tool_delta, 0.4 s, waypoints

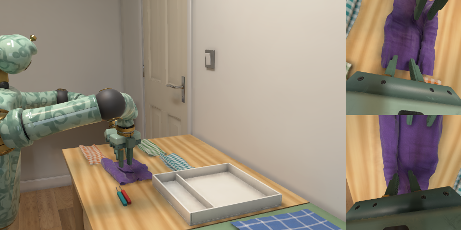R -186 474 1327, -5 99 9, 76 -2 65, 26. L -213 491 1455, 21 85 -49, -92 0 -40, 32. Base. Camera 521, 0 21 98, 100 1 0

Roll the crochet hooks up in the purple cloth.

R502503504501498488500 L500500500 B500500500
